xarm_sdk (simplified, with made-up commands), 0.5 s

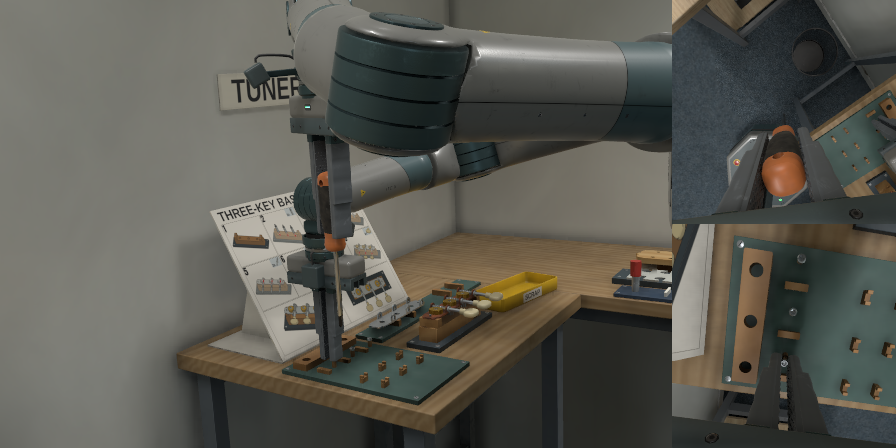R 639 137 37, 0 -1 -100, -99 14 0, 8. L 502 350 300, -1 0 -100, 80 -59 0, 33. Base. Camera 66 1153 475, 47 -86 -19, -88 -46 -6
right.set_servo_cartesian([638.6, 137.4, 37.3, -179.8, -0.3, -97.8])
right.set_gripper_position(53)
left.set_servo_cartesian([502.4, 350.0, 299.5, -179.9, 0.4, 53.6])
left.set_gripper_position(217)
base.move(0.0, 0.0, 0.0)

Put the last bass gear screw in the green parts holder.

right.set_servo_cartesian([637.0, 139.5, 39.0, -180.0, -9.8, -97.8])
right.set_gripper_position(0)
left.set_servo_cartesian([502.4, 350.2, 299.9, -179.9, 0.4, 53.6])
left.set_gripper_position(152)
base.move(0.1, -0.2, 0.0)
